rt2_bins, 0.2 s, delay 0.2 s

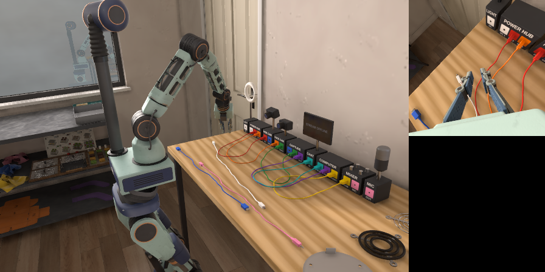R 537 262 97, 29 41 -86, 82 -58 0, 23. Base. Camera -215 -1141 685, 37 85 -36, 90 -42 -6

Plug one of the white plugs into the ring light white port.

0 114 139 119 127 127 154 213 128 128 128
